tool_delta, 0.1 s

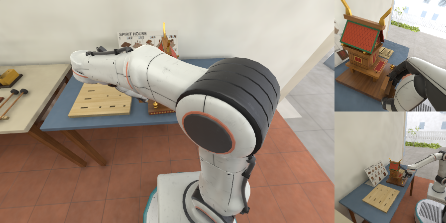R -123 465 492, -6 93 36, 99 1 13, 39, tips 21 36 176, 33 97 178, 9 97 178, -14 61 79, -31 59 72. Base. Head -4 51. Camera 615, 0 78 63, 100 0 0

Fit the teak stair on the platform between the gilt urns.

R498561524499499500486t501513497i499494499m500493498r500500500l501500500 B500500500
